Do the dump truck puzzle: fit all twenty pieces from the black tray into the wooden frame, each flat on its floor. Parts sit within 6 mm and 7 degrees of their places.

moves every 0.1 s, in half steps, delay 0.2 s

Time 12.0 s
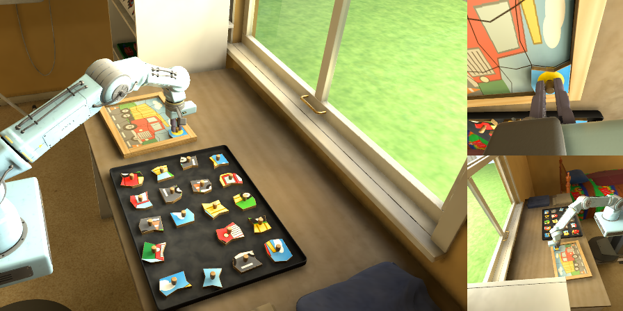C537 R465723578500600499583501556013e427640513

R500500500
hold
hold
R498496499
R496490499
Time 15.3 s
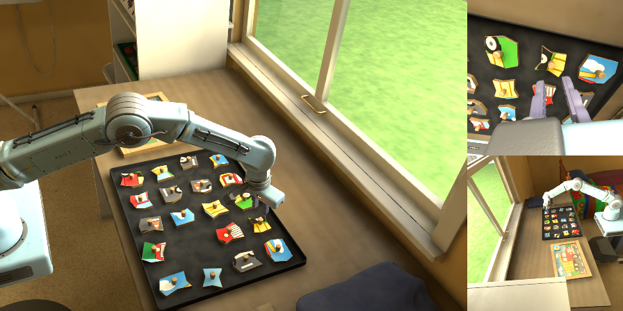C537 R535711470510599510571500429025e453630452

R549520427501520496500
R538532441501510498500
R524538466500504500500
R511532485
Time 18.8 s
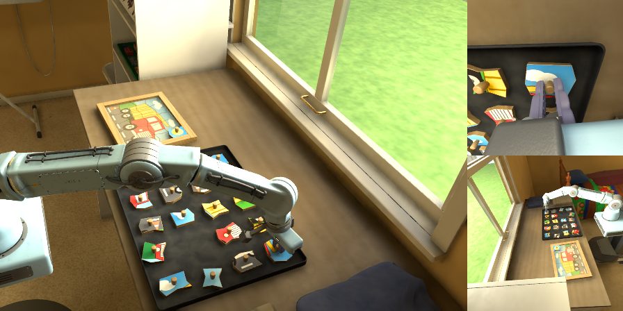C537 R547725450513599509557500418013e462652442

R486442525
R471440545
R457452568500498500500
R448474582
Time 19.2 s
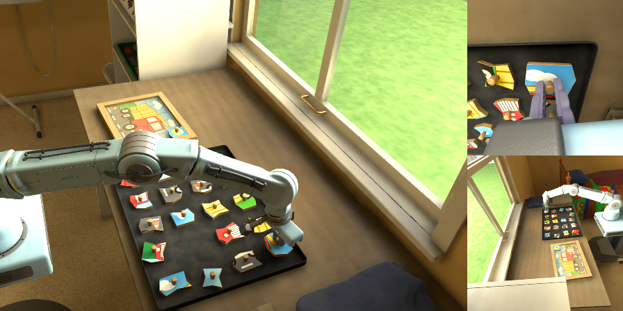C537 R546718452513599509556500417013e460646443

R443490593500498500500
R441496592500496500500
R441498590
R443500591
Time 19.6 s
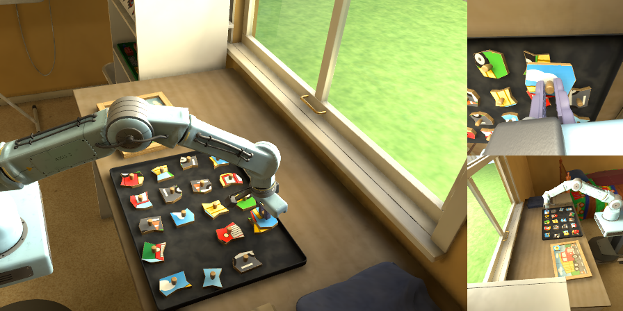C537 R535711469513599509557500418013e453630452

R445500592500498500500
R443500591499496502500
R444500589
R443500593500498500500
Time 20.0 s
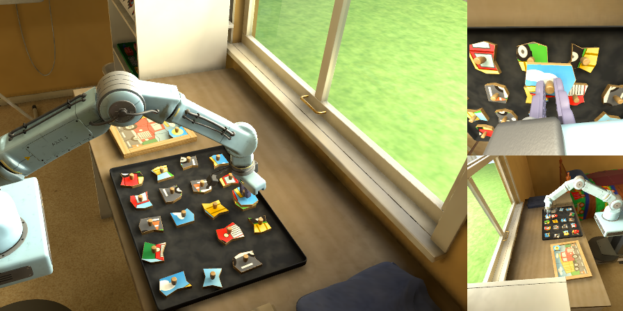C537 R523711489513599510559500419013e447621463

R443500591500496500500
R443500591
R443500591500498500500
R443498593500498500500
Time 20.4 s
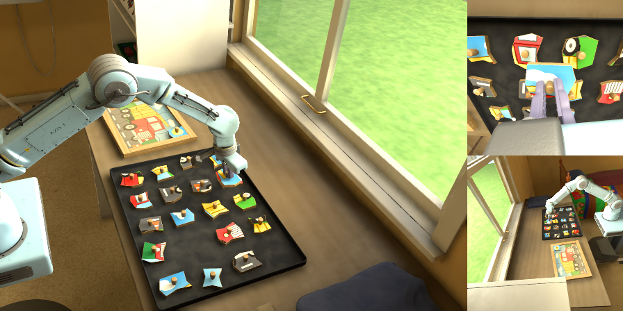C537 R510711509512599510561500421013e440617474

R443498593500496500500
R443500593
R443500591500498500500
R443500591500498500500
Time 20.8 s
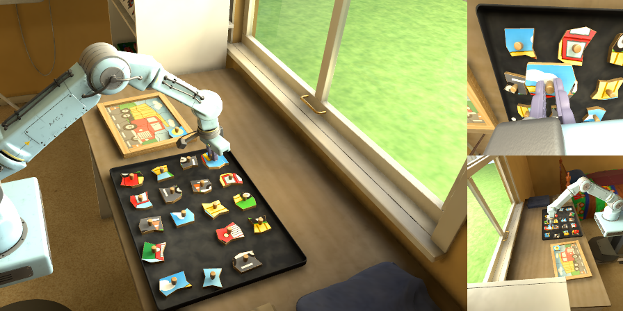C537 R498711530512599510562500422013e433616486

R443500591500498500500
R443500593500496500500
R443502593
R445500592500498500500
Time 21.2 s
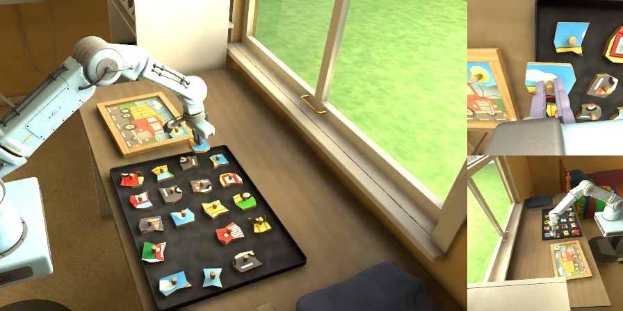C537 R485711550512599510564500423013e426618498

R446500590
R443500591502498501500
R443504591502496501500
R446508588
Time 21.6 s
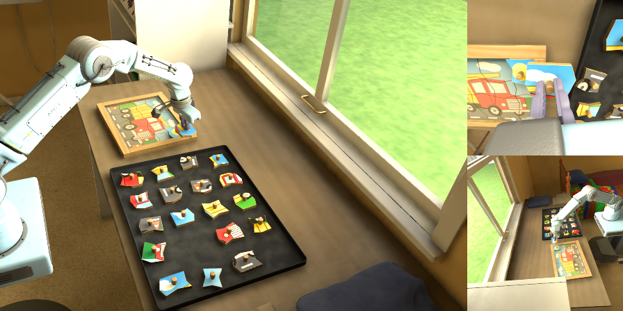C537 R473711570512599510565499424013e419623510

R452518577
R464526558
R481528534
R491526516
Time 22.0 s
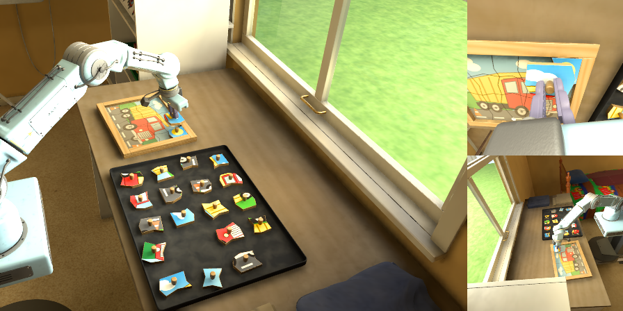C537 R461713589512599510566500425013e412633520

R499516504
hold
R500502500
hold
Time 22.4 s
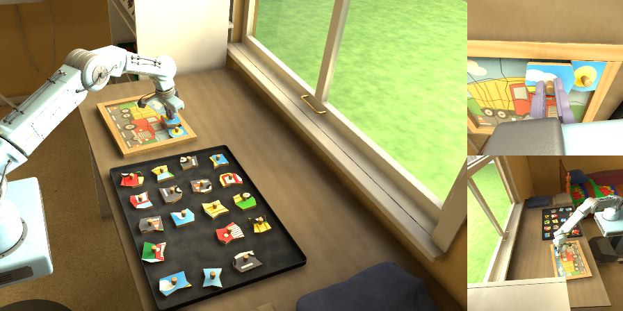C537 R459718594512599511566500425013e411638523

hold
R501502498
R501504498
R500506500
R498510499
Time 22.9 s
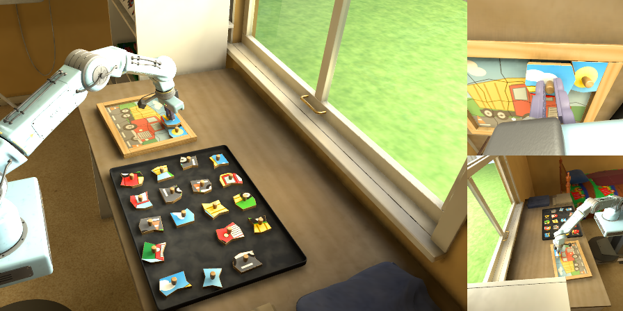C537 R459719594512599511566500425013e411638524

R498510499501498498500
R500510500
R503508499500500500500
R505510497
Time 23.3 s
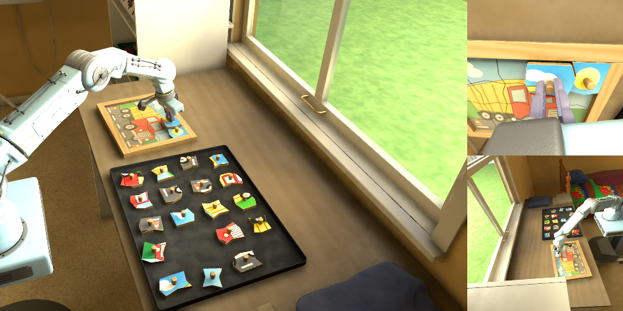C537 R458720593512599511567500426013e411639524

R505508497
R503506499
R502504501
hold
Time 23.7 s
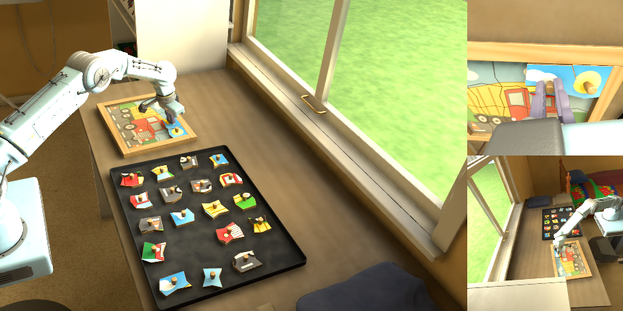C537 R459722593512599511567500426013e412640524

hold
R500502500500500500512
hold
hold
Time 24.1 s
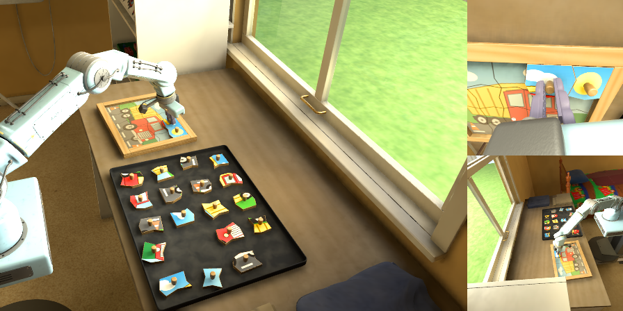C537 R459723593512599511567500426013e412641524

hold
hold
R500496500
R499490502
R499476502
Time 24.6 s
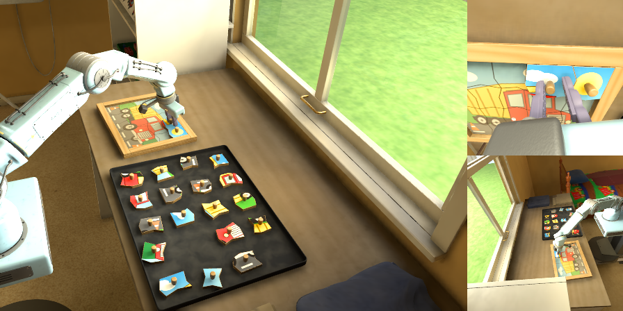C537 R459723593512599511567500426025e412641524

R501464498
R519456481500498500500
R542456455500496500500
R562466432500492500500
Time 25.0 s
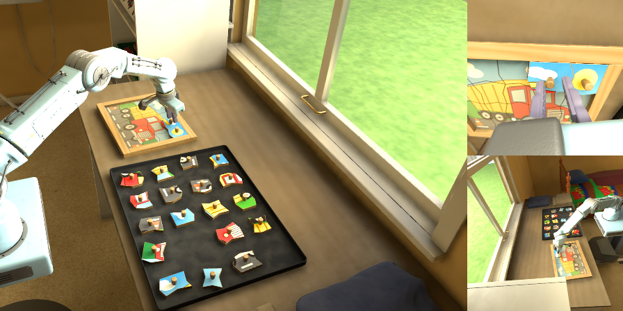C537 R459718593512599511567500426025e412638523

R569482422500486500500
R571496422499482502500
R576498420498482499500
R575500419498484499500
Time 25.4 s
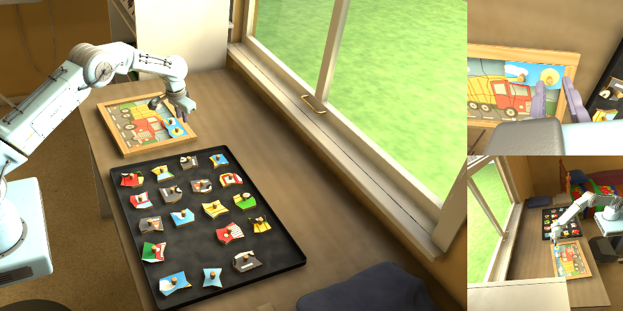C537 R471711580512599512571500430025e418630514

R574500419500484500500
R574502421500484500500
R574508421500484500500
R564520432500488500500
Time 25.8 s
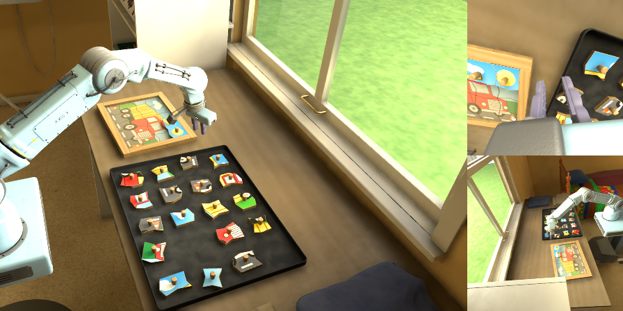C537 R487711563510599512580500440025e429628503

R551530445
R532534466500498500500
R516532484
R504520495
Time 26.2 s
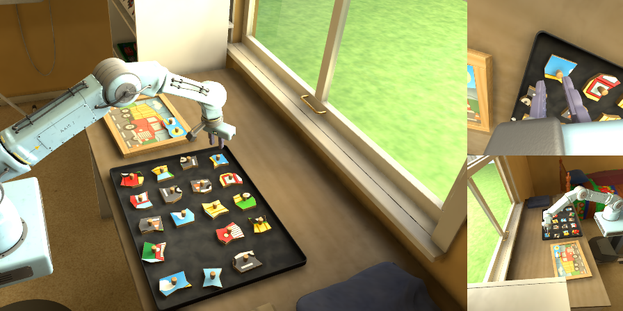C537 R502716546508599513585500447025e440632493

R500508500
R500500500
hold
hold
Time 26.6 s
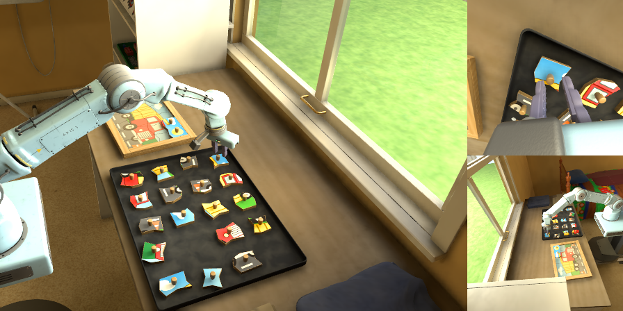C537 R503720545508599513585500447025e441634493

R499504502
R499510504
R499516504
R500522500
R501522498
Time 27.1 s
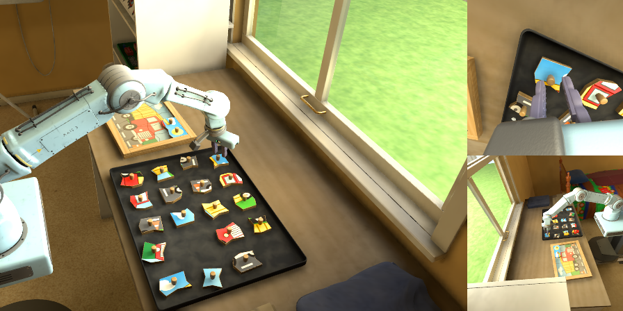C537 R503721546509599513585500447025e441635493

R503518499
R503508499
hold
hold
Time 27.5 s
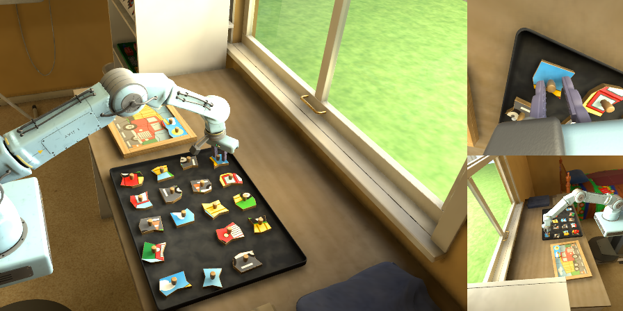C537 R503725545508599513585500447025e442637494

hold
R500500500500500500485
hold
hold
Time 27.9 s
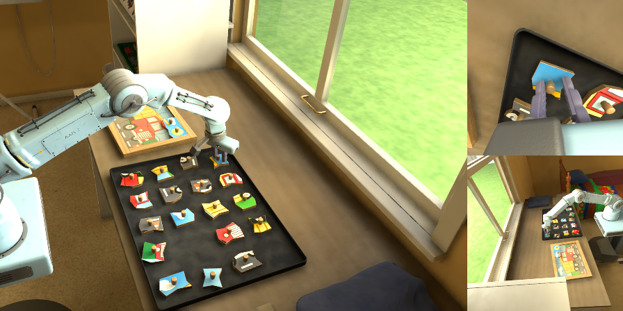C537 R504725545509599513585500447025e442637493

hold
hold
R500500500500500500497
R500500500500500500497
R500500500500500500497
R500500500500500500506
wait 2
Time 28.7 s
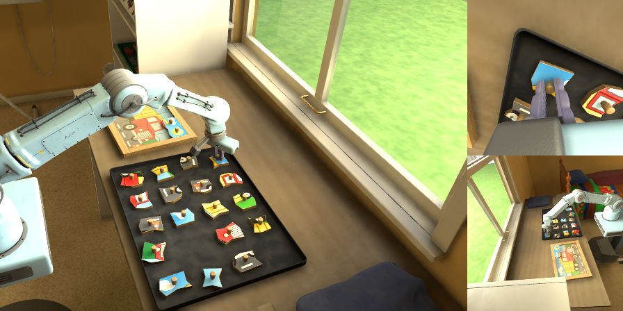C537 R504725545509599513585500447013e442637493

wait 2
R500484500
R497466503
R486446518
R469440536
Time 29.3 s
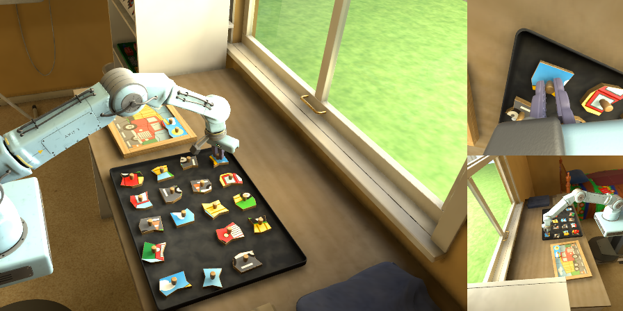C537 R504723545509599513585500447013e442636493

R452452556
R440470569
R435488578499498502500
R434496580
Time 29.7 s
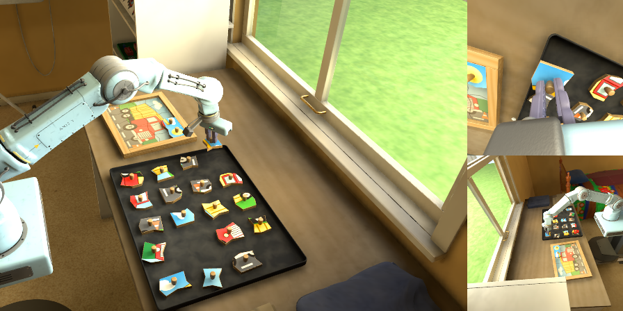C537 R496712555509599513585500447013e436630496

R434500580500498500500
R432500579500498500500
R435500578
R434500580500498500500
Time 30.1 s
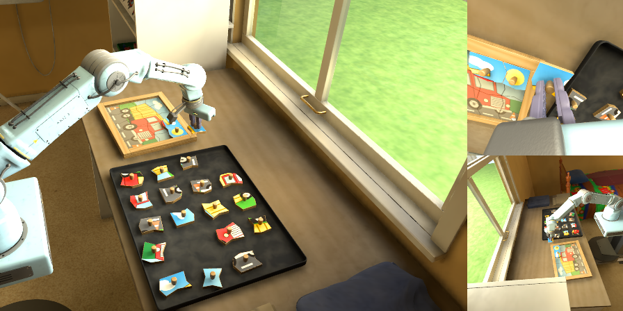C537 R481711572508599513586500449013e428631506

R432500579
R432500581500498500500
R434506580
R438510575
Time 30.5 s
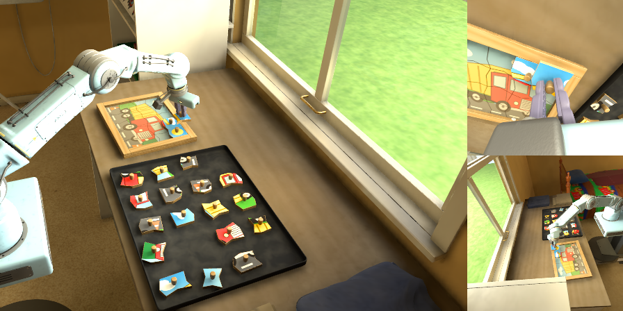C537 R467711589508599513586500449013e419636517

R448518563
R459526548
R478528529
R492522512
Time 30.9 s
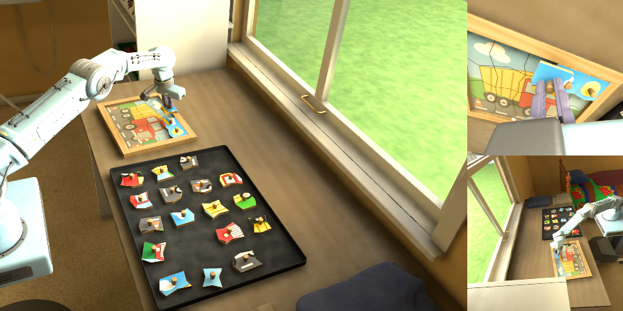C537 R454714604508599513587500450013e412647527

R499514502
hold
R500502500
hold
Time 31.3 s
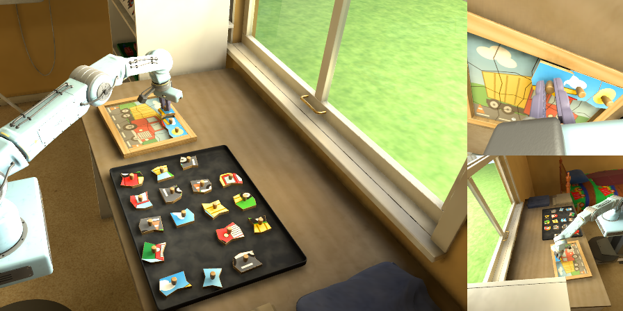C537 R452718607508599513587500450013e410653529

hold
hold
R498502499
R496504501500498500500
R493506502
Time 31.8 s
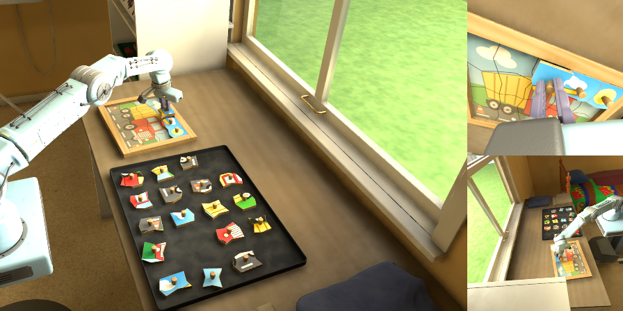C537 R452718607508599513587500450013e410654529

R495508503
R497510501
R500512500
R500510500
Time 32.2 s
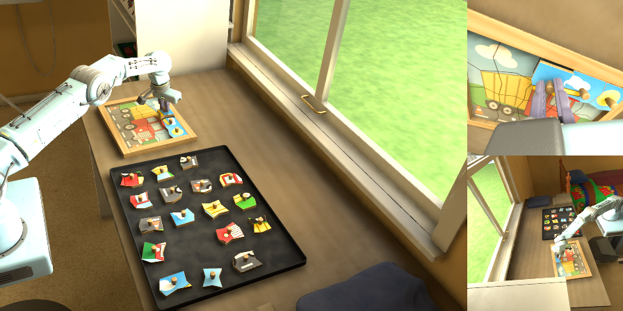C537 R451720607508599513587500451013e410654530

R503510499
R504508499
R504506499
R502504501
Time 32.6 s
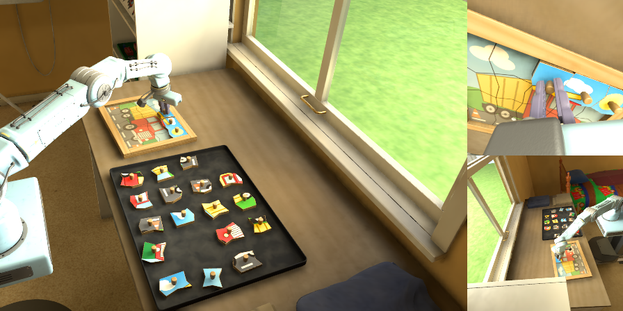C537 R451722607508599513587500451013e410655530

hold
R500502500
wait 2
R500502500500500500512
hold
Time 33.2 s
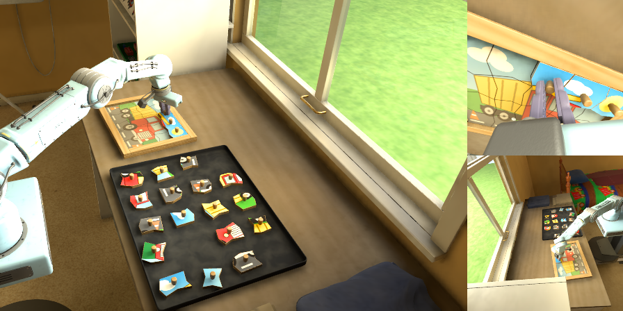C537 R452723607508599513587500451013e410656530

hold
hold
R500496500
R497490501
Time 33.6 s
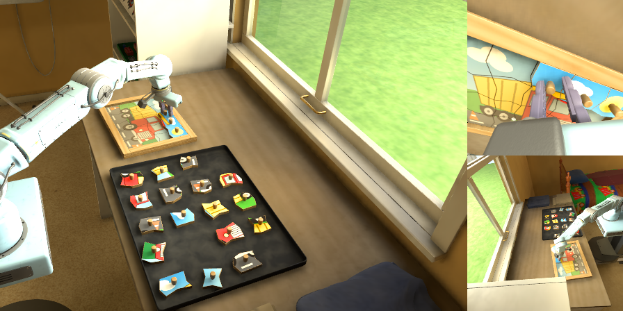C537 R452723607508599513587500451025e410656530

R497480501
R499466497
R502460482500502500500
R507462458499504502500
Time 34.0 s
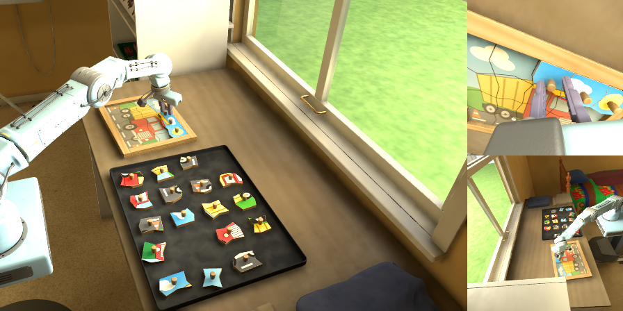C537 R451721607508599513587500451025e410655530

R509466440497504501500
R513476420495508503500
R513488401492516504500
R519496389492520506500
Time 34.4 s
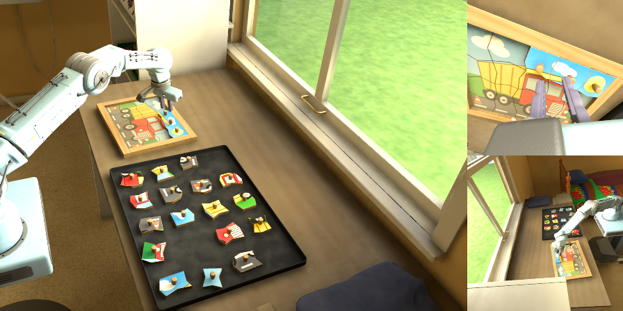C537 R453713599507599512586500449025e411639524

R517498388491520508500
R518500386491520508500
R517500388491520508500
R518500386489520507500
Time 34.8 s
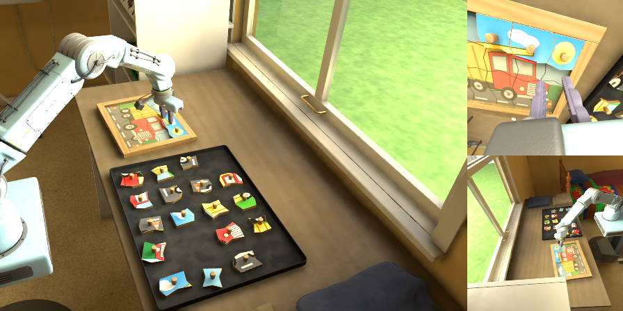C537 R457711574504600506577500436025e414619510

R517500390491520508500
R517500390493520508500
R520500387493520508500
R519500390493520510500
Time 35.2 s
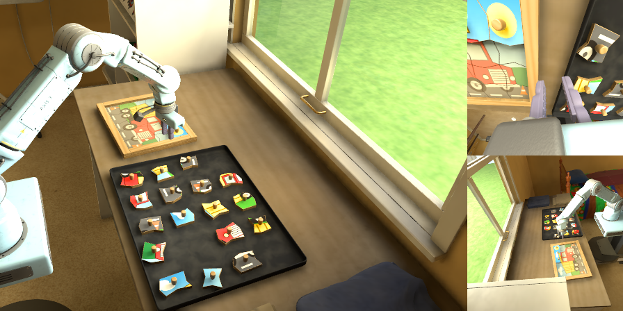C537 R460711552500600500568500426025e416612502

R517500390493520510500
R517502390493518508500
R519500390493518508500
R518500392493520508500
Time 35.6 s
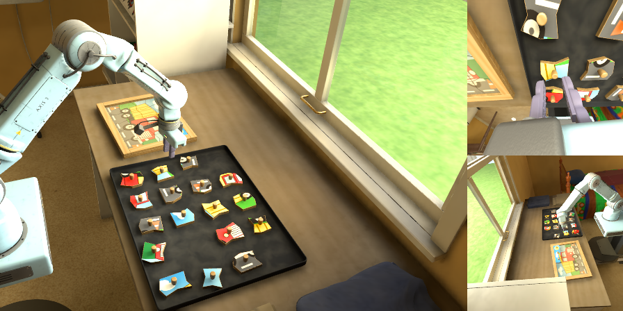C537 R464711528492600496555501417025e420606491

R519500389494520511500
R516500392494518511500
R517500390495520509500
R518500392497520510500
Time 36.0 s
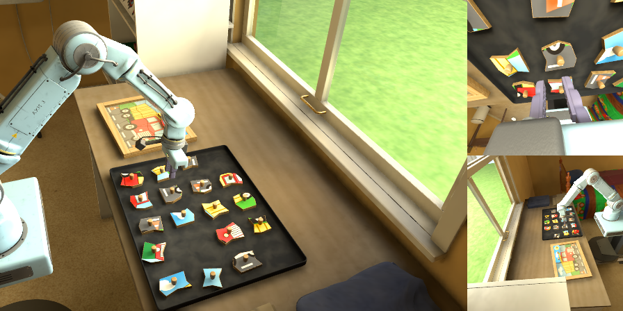C537 R468711504485599493543500410025e424602480

R519500390497520510500
R519500390497520510500
R516498392496520511500
R519500390496520511500
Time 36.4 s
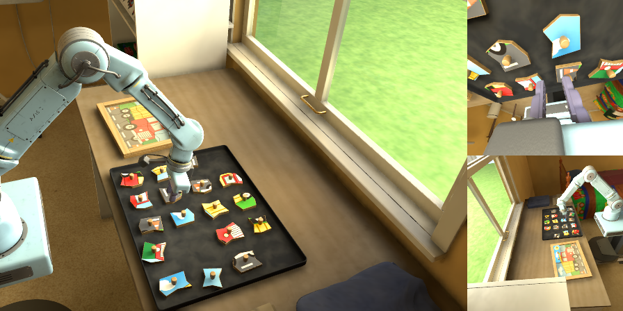C537 R471711479477597493529500404025e429602468

R518500392499518510500
R519500390499518510500
R519500390499520510500
R518504392499520510500
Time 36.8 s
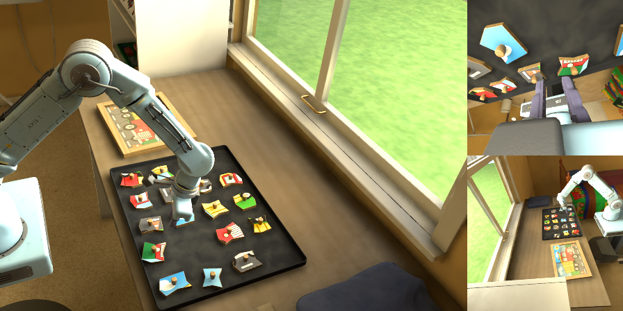C537 R475711456468595496514500401025e434603457

R518508392499518510500
R516516406500512506500
R512526424499506502500
R508532450
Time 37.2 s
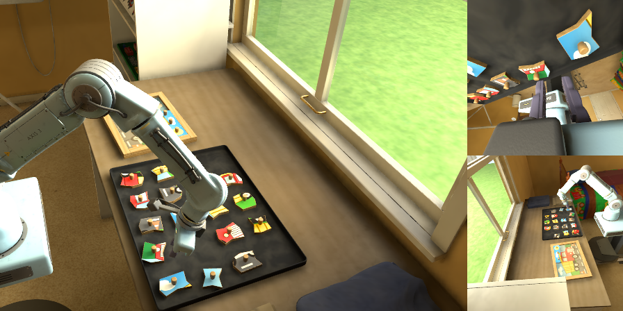C537 R479712432461592500500500400025e440608444

R505534477
R502522494500500500500
hold
hold
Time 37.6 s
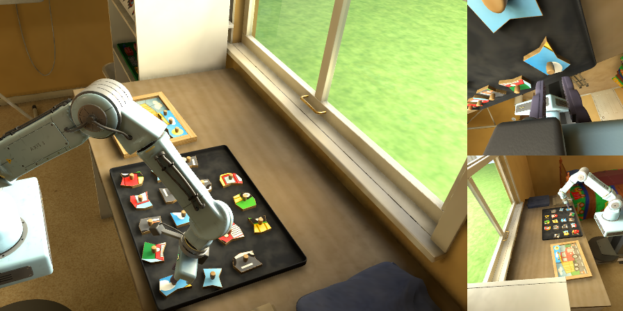C537 R481718420460591501497500400025e445614438

hold
hold
R498506499
R496512501
R497518501
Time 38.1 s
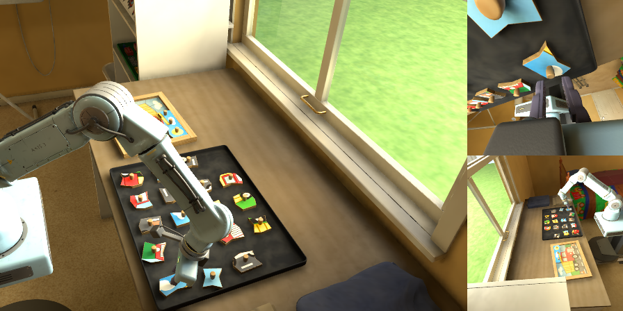C537 R481719420460591501497500400025e445615437

R500522500
R501520496
R499514496
hold
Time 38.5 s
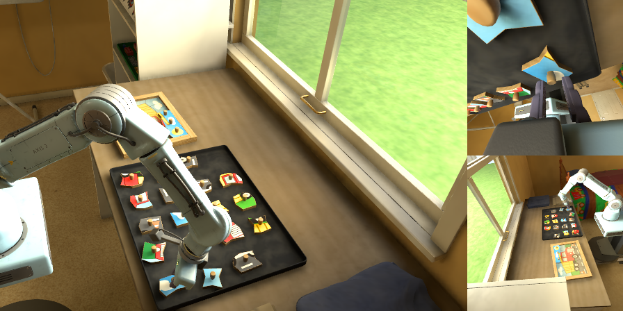C537 R480723420459591502497500400025e446617437

hold
hold
R501500498500500500485
hold
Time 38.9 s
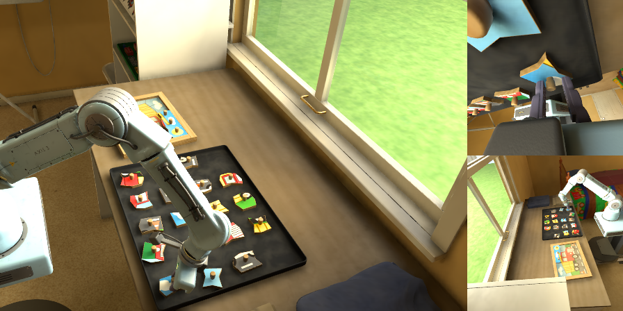C537 R480725420460591502497500400025e447618437

R500500500
hold
hold
hold
